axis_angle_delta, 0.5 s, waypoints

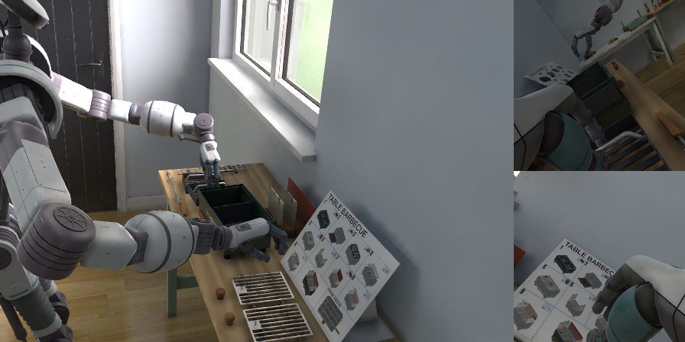R 645 -459 186, 61 -2 -79, 79 -3 61, 24, tips 22 36 153, 30 80 155, 6 81 155. L 679 177 87, 0 -28 -96, 1 96 -28, 1, tips 21 -47 153, 29 -67 154, 6 -68 154. Base. Camera 43 -1601 1053, 38 82 -43, 92 -39 7

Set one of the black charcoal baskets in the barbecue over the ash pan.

right position: 0.0 0.0 0.0; thumb: 0.0 0.0 0.0; index: 0.0 0.0 0.0; middle: 0.0 0.0 0.0
left position: -0.5 -0.3 2.1; rotation: -0.88 0.47 0.10 0.1; gripper: 0.0; thumb: 0.3 -2.2 -0.8; index: 0.0 1.4 -0.6; middle: 0.0 0.7 -0.3
base: 0.0 0.0 0.0
